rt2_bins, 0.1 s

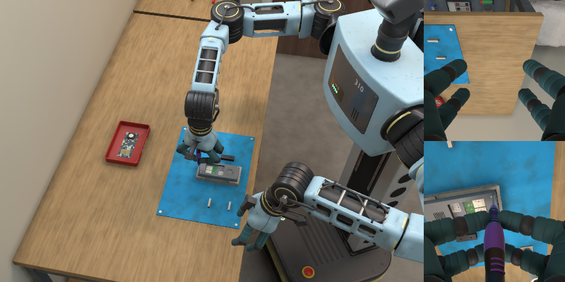R 495 -60 76, 0 -2 -100, 79 -62 1, 3, tips 18 -10 107, 19 9 107, -19 5 109, -19 -5 109. L 478 232 178, 31 -17 -94, 49 87 0, 58, tips 19 37 131, 19 -36 131, -19 -37 131, -19 36 131. Base. Camera 707 680 1135, -19 -59 -79, -95 31 0

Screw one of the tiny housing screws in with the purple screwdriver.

0 127 131 128 128 128 83 255 128 128 128 128 128 128 128 128 128 128 128 128 128 128 128 128 128 128 123 128 128 128 128 128 128 128 128 128 128 128 128 128 128 128
